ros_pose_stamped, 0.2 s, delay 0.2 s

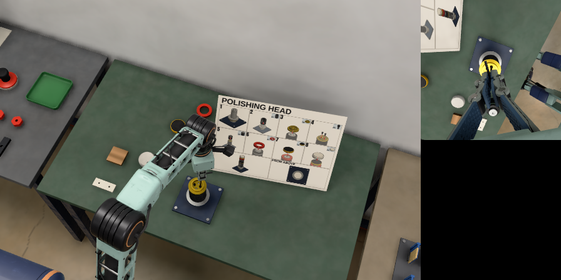R 465 -134 221, 0 0 -100, -91 -42 0, 3. Base. Camera -153 -289 1614, 47 10 -88, 20 -98 0
pose: {position: {x: 0.4650, y: -0.1337, z: 0.2208}, orientation: {x: -0.844, y: 0.537, z: 0.001, w: 0.001}}
gripper: {position: 0.0030}
base: {forward: 0.0000, left: 0.0000, turn_left: 0.000}

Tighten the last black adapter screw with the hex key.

pose: {position: {x: 0.4615, y: -0.1340, z: 0.2198}, orientation: {x: -0.603, y: 0.798, z: 0.002, w: 0.001}}
gripper: {position: 0.0000}
